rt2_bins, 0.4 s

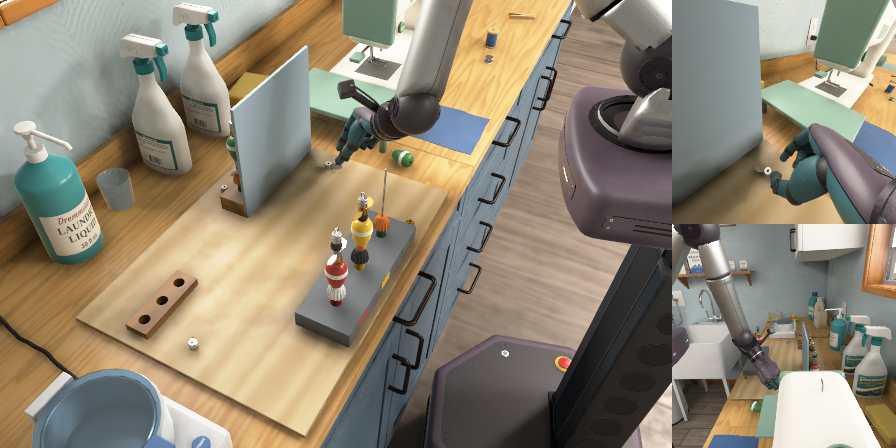R 517 -91 930, 49 9 -87, 17 -98 0, 13, tips 15 28 125, 15 68 125, 6 43 74, -10 40 66, -21 39 59. Base. Camera 338 780 1608, 15 -70 -70, -98 -22 0

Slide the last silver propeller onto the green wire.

0 141 129 112 128 128 128 237 128 130 128 128 127 128 128 128 128 127 128 128 128 128 129 128 128 128
